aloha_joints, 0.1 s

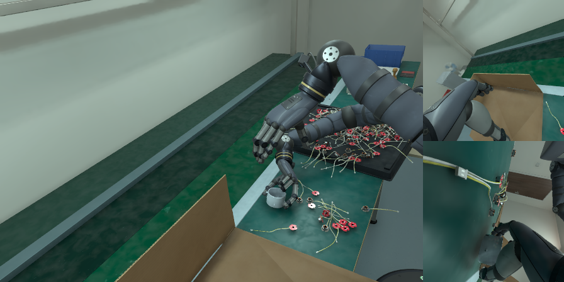R joints 17 61 -26 92 129 -55 -152, 540 -287 31, 79 40 -47, -46 89 0, 76, tips 15 0 124, 24 92 125, 6 92 126, -10 43 58, -22 41 51. L joints 109 0 -71 61 65 -97 56, 618 -53 377, 0 0 -100, -100 0 0, 96, tips 15 12 123, 21 -106 124, 4 -106 125, -13 -107 122, -28 -104 102. Torso joints 572. Camera 870 547 765, -13 -87 -48, -97 20 -9
[1.902, 0.003, -1.235, 1.058, 1.131, -1.692, 0.975, 1.00, 0.015, 0.012, 0.123, 0.021, -0.106, 0.124, 0.004, -0.106, 0.125, -0.013, -0.107, 0.122, -0.028, -0.104, 0.102, 0.304, 1.070, -0.446, 1.600, 2.245, -0.966, -2.655, 0.79, 0.015, 0.000, 0.124, 0.024, 0.092, 0.125, 0.006, 0.092, 0.126, -0.010, 0.043, 0.058, -0.022, 0.041, 0.051, 0.572]

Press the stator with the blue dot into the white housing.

[1.902, 0.003, -1.235, 1.058, 1.131, -1.692, 0.975, 1.00, 0.015, 0.012, 0.123, 0.021, -0.106, 0.124, 0.004, -0.106, 0.125, -0.013, -0.107, 0.122, -0.028, -0.104, 0.102, 0.304, 1.070, -0.445, 1.600, 2.245, -0.966, -2.656, 0.92, 0.015, -0.005, 0.124, 0.024, 0.098, 0.125, 0.006, 0.098, 0.126, -0.010, 0.040, 0.063, -0.021, 0.039, 0.057, 0.572]
